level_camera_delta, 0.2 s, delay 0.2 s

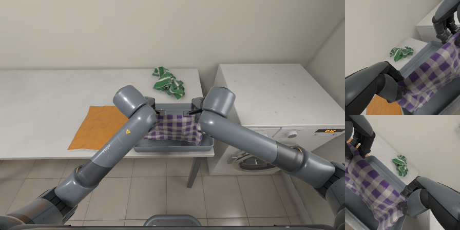R 100 498 376, 1 100 -4, -12 4 99, 0, tips 17 42 122, 24 58 125, 6 57 125, -13 52 121. L -93 497 378, -2 100 -4, -9 -4 -100, 0, tips 15 -44 121, 24 -57 125, 6 -57 125, -13 -50 121. Base. Head 0 52. Camera 1484, 0 78 62, 100 0 0

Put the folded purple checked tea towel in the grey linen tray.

R500529499500500500500t503522490i499483493m500491496r500500500 L499530500500500500500t505479490i499517493m500509496r500500500 E499500
